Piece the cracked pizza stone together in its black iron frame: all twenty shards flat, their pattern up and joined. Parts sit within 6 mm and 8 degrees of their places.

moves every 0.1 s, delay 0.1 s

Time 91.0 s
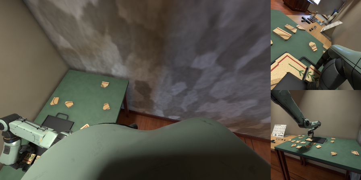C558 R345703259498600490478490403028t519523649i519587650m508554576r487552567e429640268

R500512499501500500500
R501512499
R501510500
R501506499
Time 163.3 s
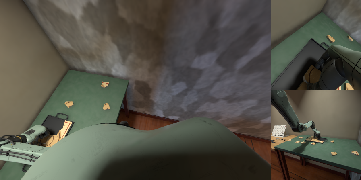C558 R353708288497599484524516596033t519520649i519591651m508553576r486551568e437650254

R500491500t500499500i500500499
R501488499500499500500t500497500i500504500m500499503r500499503
R504487492501494501500t500494500i500507500m500500507r500499506
R509487483501487501500t500492500i500509500m500500507r500498508
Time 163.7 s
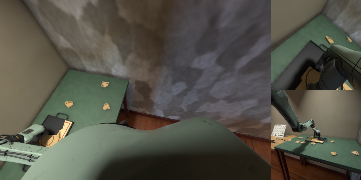C558 R354704287496599484522516596036t519518649i519593650m508552578r486550570e437650254

R514489474502480501500t500490500i500510500m500500507r500499507
R517491468502475502500t500489500i500510500m500500506r500499505
R520493463502472503500t500490500i500510500m500500505r500500503
R521495461502469503500t500494500
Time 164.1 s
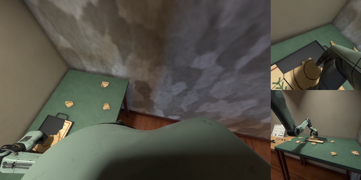C558 R360699275498599487490513599054t519506649i519606650m508552587r486548578e449657249

R522497460501468504500t500498500r500500501
R522498459501468504500
R522499459500468504500
R522500460499468504500
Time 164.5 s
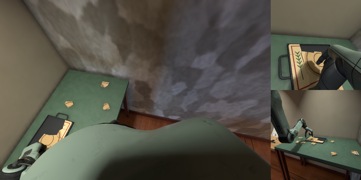C558 R370697257499599489444508582060t519502649i519610650m508553589r486548579e470665245

R521501460499468504500
R521502460498468504500
R522504460498468504500
R521505460497468504500
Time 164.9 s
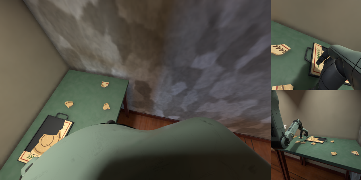C558 R379698240499599488411504546060t519502649i519610650m508553589r486548579e488668245

R520506463496470503500
R517508468497474503500
R512510476497481502500
R508510484497487501500
